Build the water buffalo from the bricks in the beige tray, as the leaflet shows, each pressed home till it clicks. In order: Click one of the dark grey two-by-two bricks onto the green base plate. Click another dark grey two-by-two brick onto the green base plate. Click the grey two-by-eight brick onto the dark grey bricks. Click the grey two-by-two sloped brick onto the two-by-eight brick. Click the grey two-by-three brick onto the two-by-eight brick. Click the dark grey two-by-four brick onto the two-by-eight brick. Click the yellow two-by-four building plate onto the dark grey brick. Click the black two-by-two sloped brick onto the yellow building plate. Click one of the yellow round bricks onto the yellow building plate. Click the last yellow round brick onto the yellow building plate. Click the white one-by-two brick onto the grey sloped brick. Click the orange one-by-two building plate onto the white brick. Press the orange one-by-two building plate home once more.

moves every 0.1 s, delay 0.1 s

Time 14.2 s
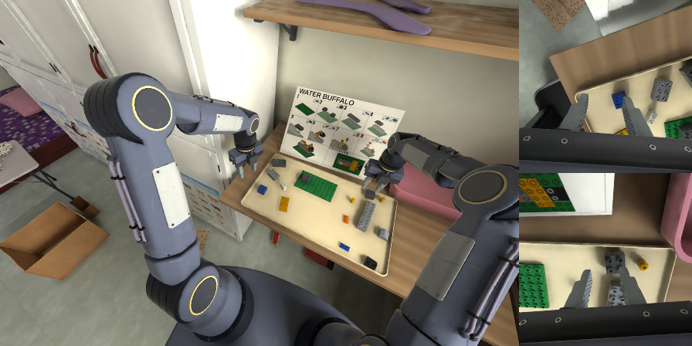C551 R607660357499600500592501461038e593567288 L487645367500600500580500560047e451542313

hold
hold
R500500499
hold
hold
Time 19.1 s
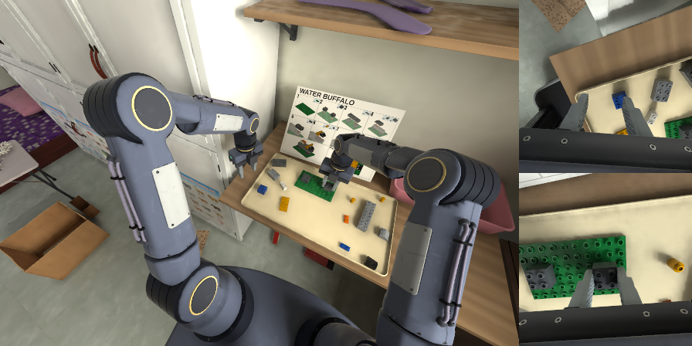C551 R568665363500600500585500448031e575566296 L487645367500600500580500560047e451542312

hold
hold
R501500498
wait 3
R500500499
R500501499
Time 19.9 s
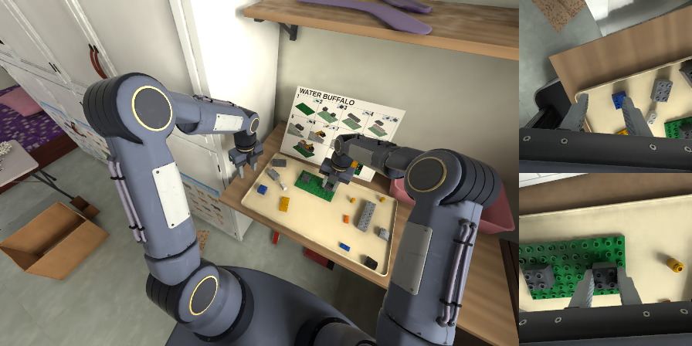C551 R568666363500600500585500448031e575566296 L487645367500600500580500560047e451542312

R500502499
R500502499
R500502499
R500503499
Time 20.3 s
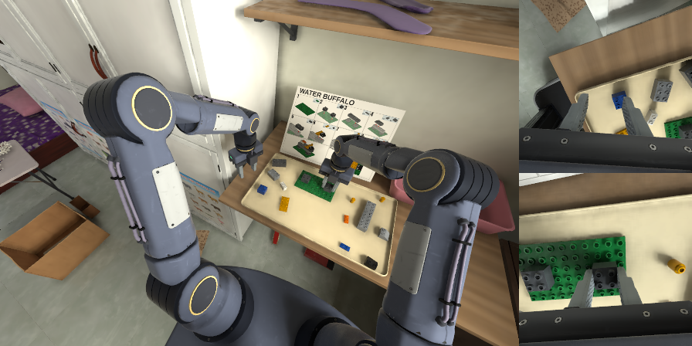C551 R568667363500600500585500448031e575566296 L487645367500600500580500560047e451542312

R500505499
R500507499
R500509499
R500510499
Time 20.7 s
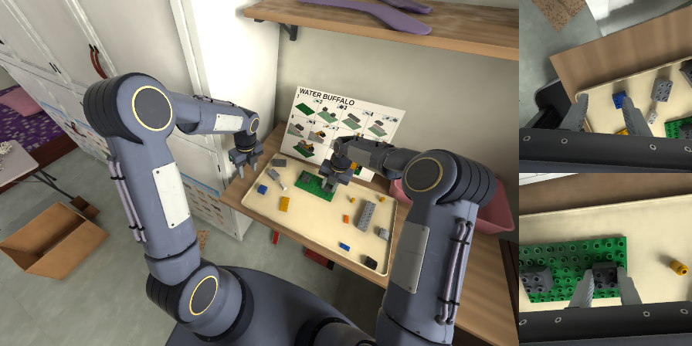C551 R568668364500600500585500448031e575567297 L487645367500600500580500560047e451542313

hold
hold
R500504499
R500501499500500500510
R500500499
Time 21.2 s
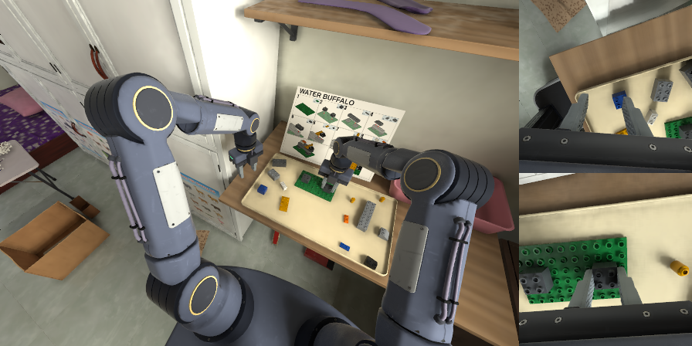C551 R568668364500600500585500448031e575567298 L487645367500600500580500560047e451543313

hold
hold
hold
hold
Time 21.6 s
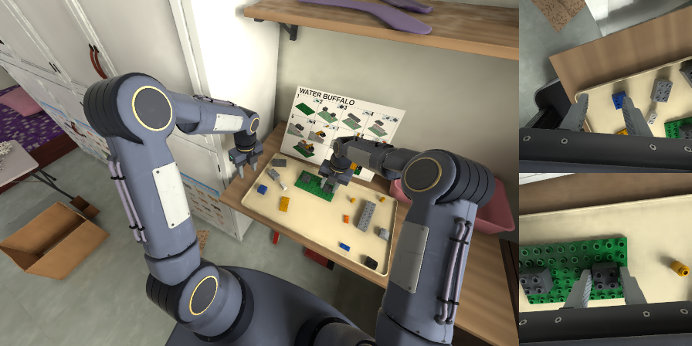C551 R568668363500600500585500448041e575567297 L487645367500600500580500560047e451542312

hold
hold
R503486496
R509475490
R524475475500502500500
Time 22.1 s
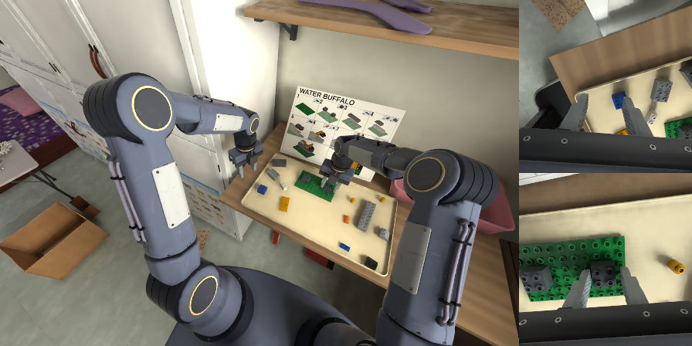C551 R569665362500600500585500448041e575566296 L487645367500600500580500560047e451542312

R539486460500503500506
R548494452500503500500
R548497451500503500500
R542499457500503500500
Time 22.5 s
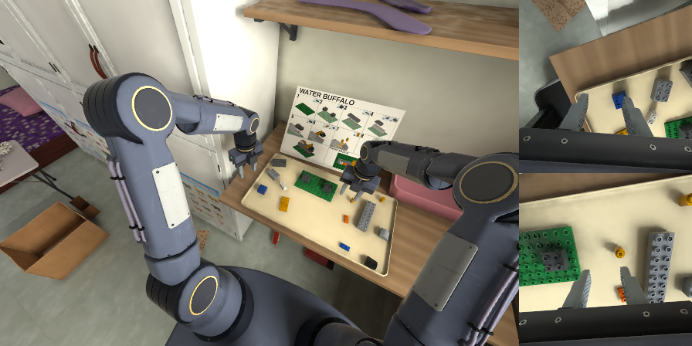C551 R585660346500600500583500445045e583556284 L487645367500600500580500560047e451542312

R533500465
R522502477499501500500
R513503486
hold
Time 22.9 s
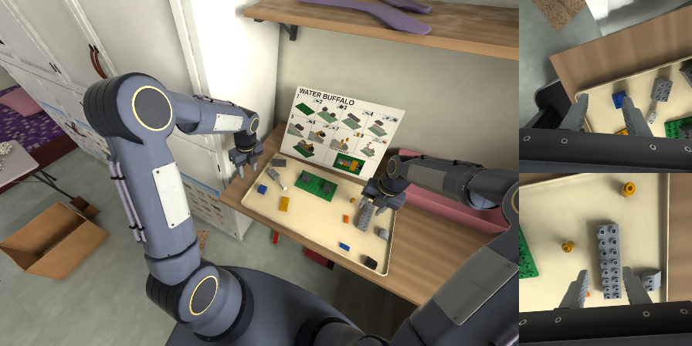C551 R597660334500600500582501443047e589552274 L487645367500600500580500560047e451542313

R501500498
hold
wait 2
R500509499500500500497
R500518500
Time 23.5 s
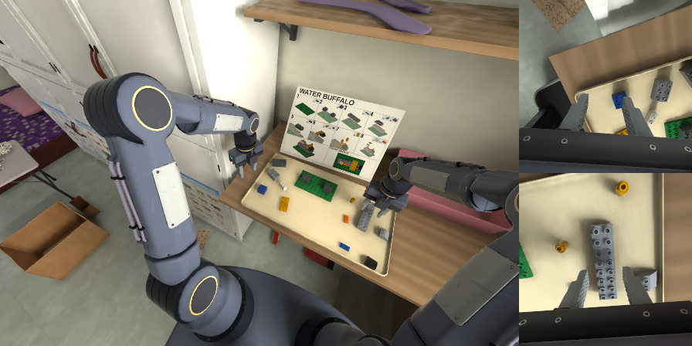C551 R598661333500600500582500442047e590552273 L487645367500600500580500560047e451542313

R501520499
R500516499501500500497
R500510499
R500506499500500500497
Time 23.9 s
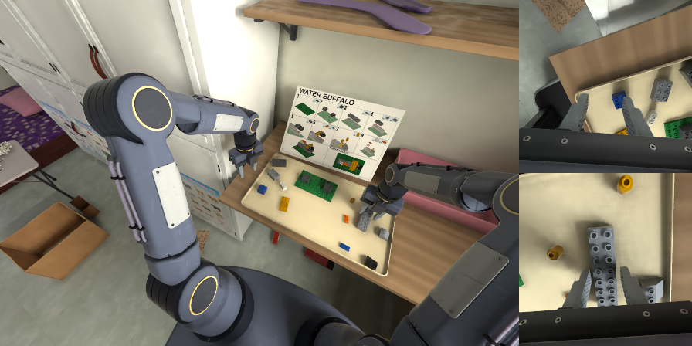C551 R598668333500600500582500443041e591555276 L487645367500600500580500560047e451542312

hold
hold
R499499499500500500497
hold
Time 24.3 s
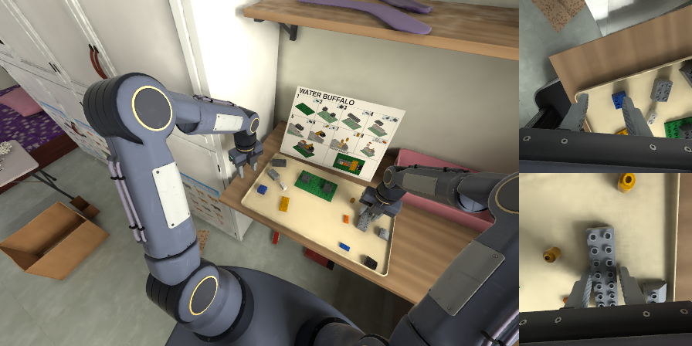C551 R598670333500600500582500443038e591556277 L487645367500600500580500560047e451542312

R500499499500500500497
hold
R500499499500500500497
hold
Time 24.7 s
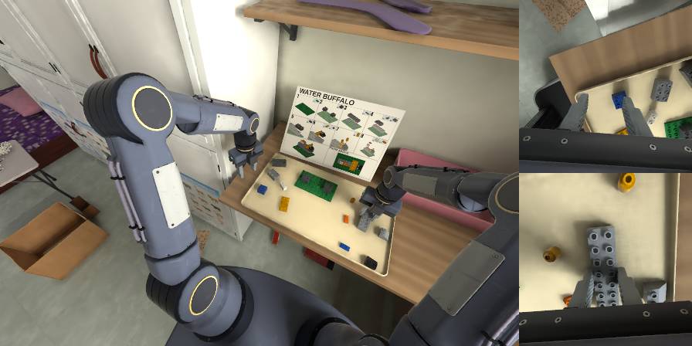C551 R598670333500600500582500443031e591556277 L487645367500600500580500560047e451542313

hold
hold
R498487501501500500490
R495475504501497500490
R483471514500480499490
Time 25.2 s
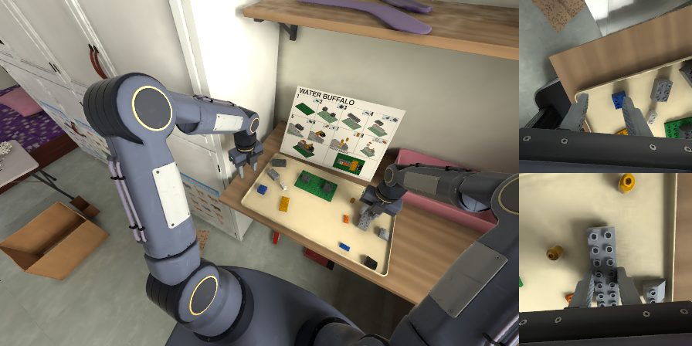C551 R597666333500600501582501443031e591555277 L487645367500600500580500560047e451542312

R469476526500461499500
R460486535500451500500
R459493536500450500500
R458497537500450500500
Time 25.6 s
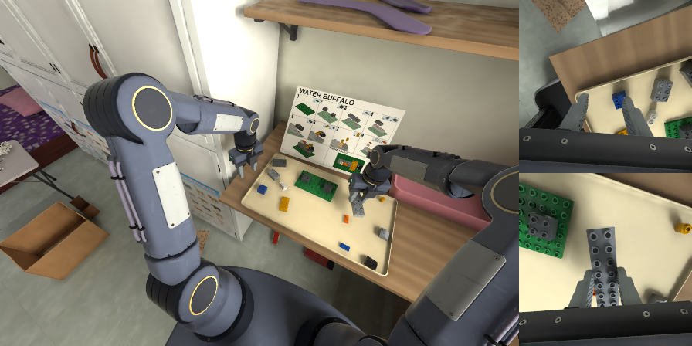C551 R585658345500600500600500494031e588555278 L487645367500600500580500560047e451542313

R457497537500449500500e493524529
R457497537500449500500
R458498536501450500500
R466501530501461500500
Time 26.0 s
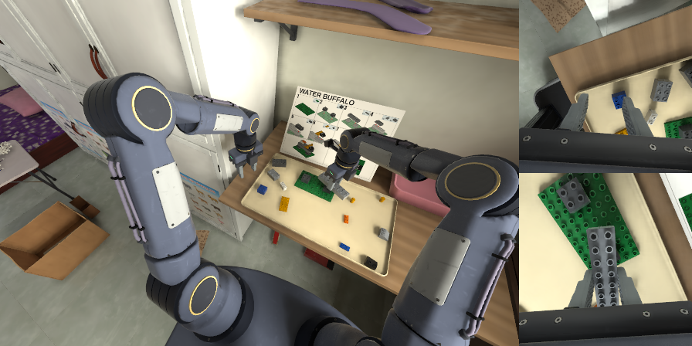C551 R567657361500600499578500563031e585564290 L487645367500600500580500560047e451542312

R474504522501473500500
R485507512501486500500
R494508504
R499505500
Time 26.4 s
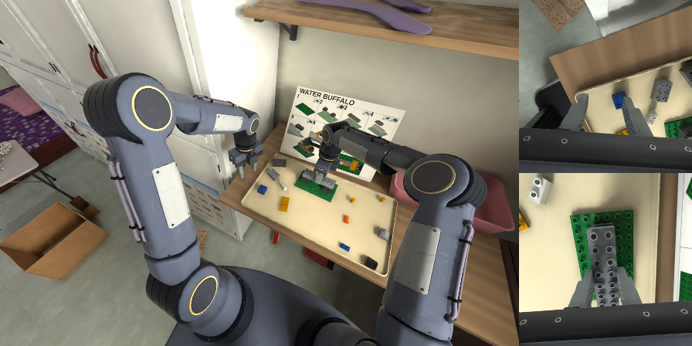C551 R558660369500600500552500585031e579572299 L487645367500600500580500560047e451542312

hold
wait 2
R501501499
R501502499
R501503499
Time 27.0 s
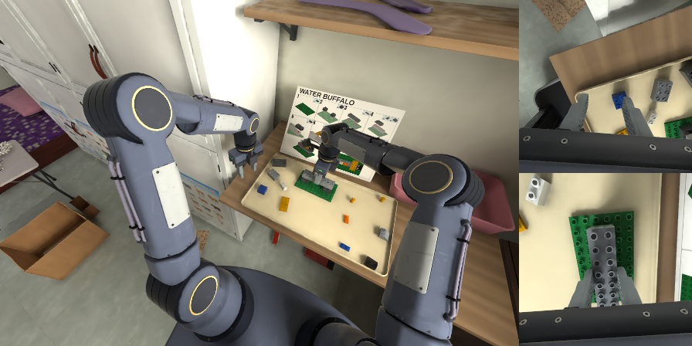C551 R558661370500600500552500585031e579573299 L487645367500600500580500560047e451542312

R500502499
R500502498
R500503498
R500505499
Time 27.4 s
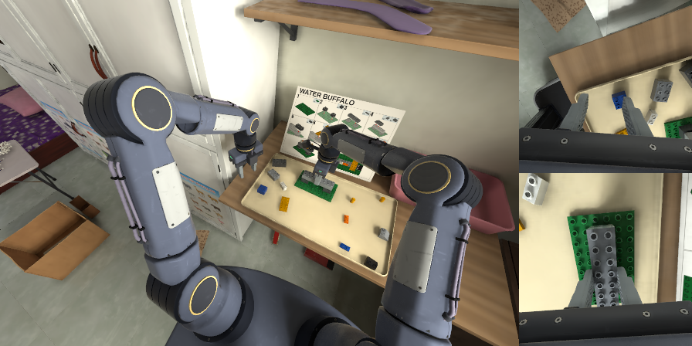C551 R558662369500600500552500585031e579573300 L487645367500600500580500560047e451542312

R500509499
R500512499
R500515499
R500514499
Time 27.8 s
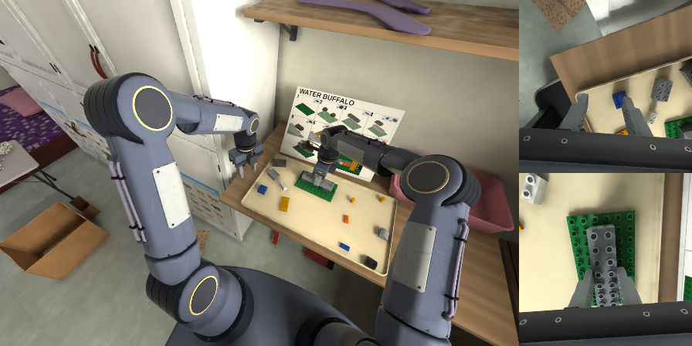C551 R558663370500600501552499585031e579574301 L487645367500600500580500560047e451542313

hold
hold
hold
R500506499
R500501499500500500510
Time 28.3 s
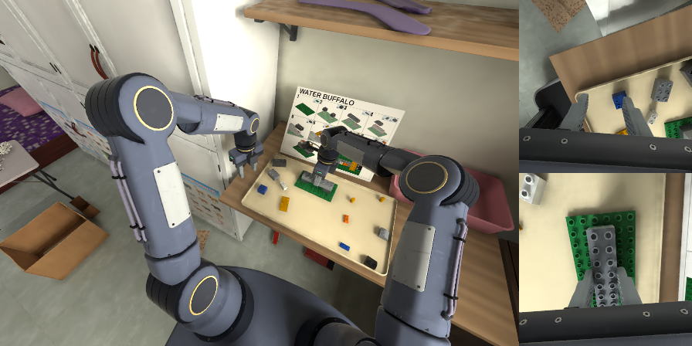C551 R558664370500600501552500585031e579574301 L487645367500600500580500560047e452543314

R500500499
hold
hold
hold
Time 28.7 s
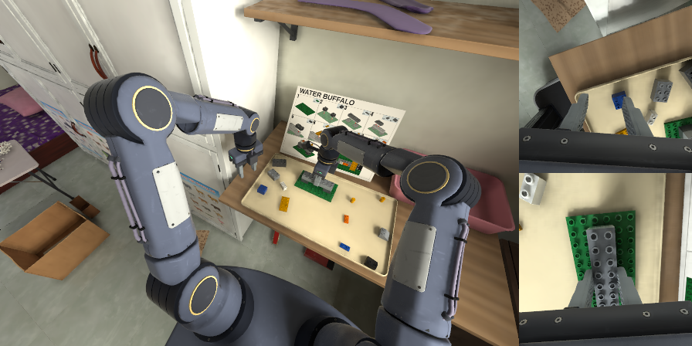C551 R558664370500600501552500585036e579574300 L487645367500600500580500560047e451542312

R500499498
hold
hold
hold
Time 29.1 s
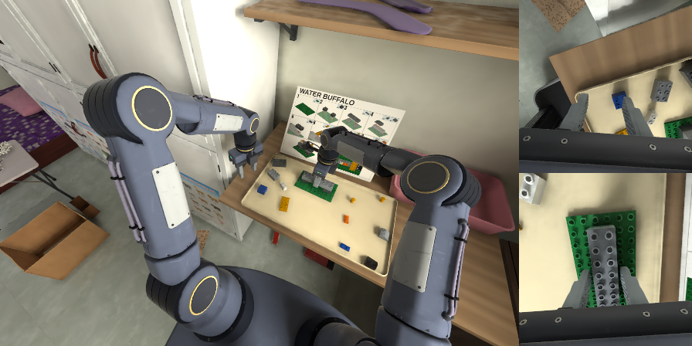C551 R558664369500600500552500585041e579574300 L487645367500600500580500560047e451542312

R502488498
R506478493
R518477479500500500500
R532485464500500500506
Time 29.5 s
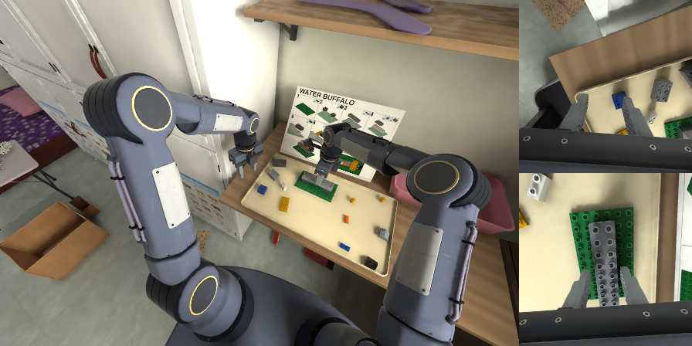C551 R560658368500600501552499585041e580571298 L487645367500600500580500560047e451542312

R541492455
R543498453
R543501453499501500500
R543501453
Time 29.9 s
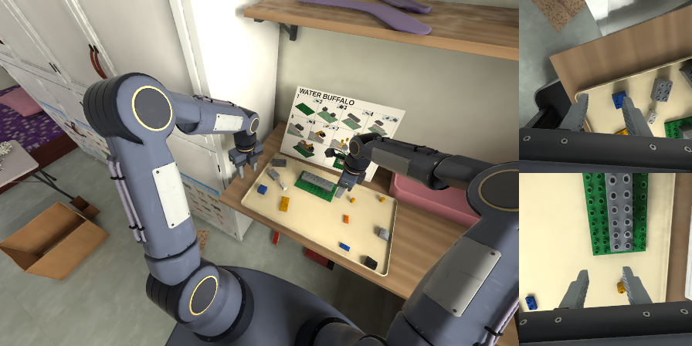C551 R576656349500600501553499585047e590561284 L487645367500600500580500560047e451542312

R541500454
R542500453e520489461
R543501452
R540502455
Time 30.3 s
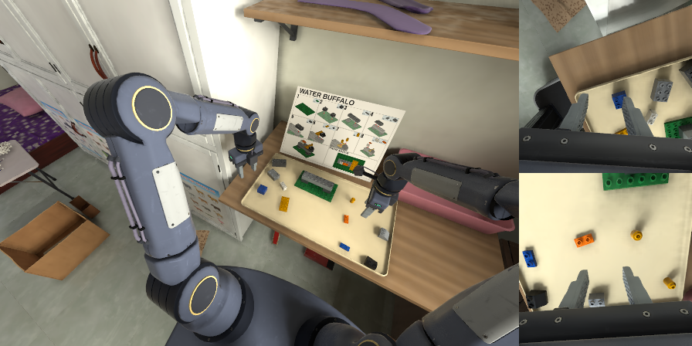C551 R594656330500600500553500585047e599554267 L487645367500600500580500560047e451542313

R532504463
R524506472
R513509485
R505509493
